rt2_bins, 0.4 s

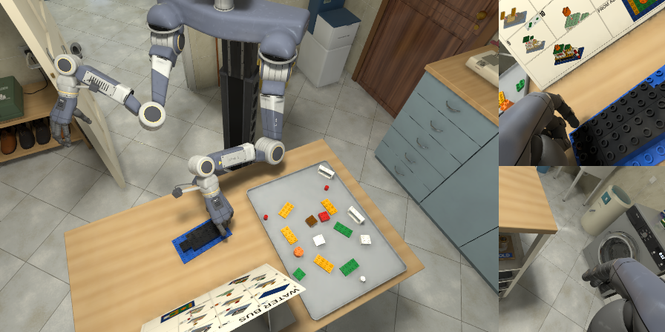R 471 -400 1041, 0 0 -100, 100 0 0, 96, tips 15 -12 123, 21 106 124, 4 106 125, -13 107 122, -28 104 102. L 555 184 894, 2 0 -100, -60 -80 -1, 38, tips 15 -11 114, 15 -83 115, 6 -43 72, -10 -40 64, -21 -40 58. Base. Camera 912 404 1845, -55 -18 -82, -36 93 4

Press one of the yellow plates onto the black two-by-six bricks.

0 128 128 128 128 128 128 0 128 128 128 128 128 128 128 128 128 128 128 128 128 128 128 127 131 132 128 128 129 200 129 119 122 130 137 122 128 128 129 128 128 129 128 128 129 128 128 128
